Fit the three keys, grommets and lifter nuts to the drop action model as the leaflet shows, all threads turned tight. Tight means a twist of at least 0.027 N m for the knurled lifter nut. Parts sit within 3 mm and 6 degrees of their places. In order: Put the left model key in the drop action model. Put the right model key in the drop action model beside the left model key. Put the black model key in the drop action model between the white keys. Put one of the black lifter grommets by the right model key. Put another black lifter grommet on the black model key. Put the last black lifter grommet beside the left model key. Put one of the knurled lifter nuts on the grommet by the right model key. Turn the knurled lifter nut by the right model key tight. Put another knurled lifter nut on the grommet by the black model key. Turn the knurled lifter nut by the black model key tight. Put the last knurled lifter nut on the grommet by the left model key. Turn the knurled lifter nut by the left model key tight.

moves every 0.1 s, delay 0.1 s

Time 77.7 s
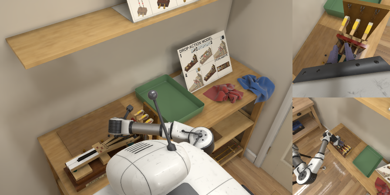C543 R477761488522569569595501469022e550707414

R471478509502517499500
R471494508502516498500
R472509508501515499500
R471522508501516499500
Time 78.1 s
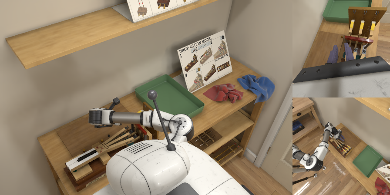C543 R466754491538567564586500449022e532702426

R469530508502518498500
R468536507502519498500e438517525
R468539507501519498500e436512518
R470542505501519498500e435509512
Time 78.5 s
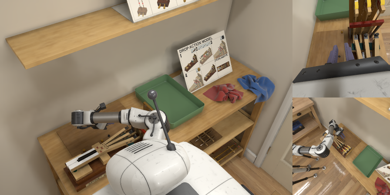C543 R453767495555565553569500428022e509709438

R473543503501518498500e436510507
R477540503501516499500e447517504
R481535503501513500500e458522502
R489528502500508500500e472515500
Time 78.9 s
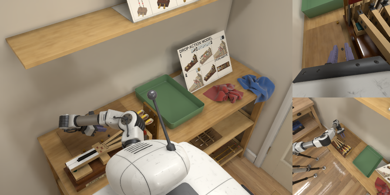C543 R443782496567563540551500414022e483714442

R496521502500504500500e484510500
R502516503500502500500e495507500
R505515503
R504509502
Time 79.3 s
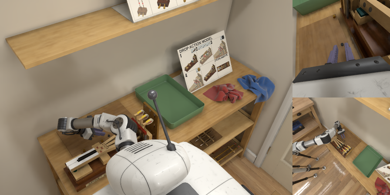C543 R441791497570563534544500410022e475720442

hold
hold
hold
hold
hold
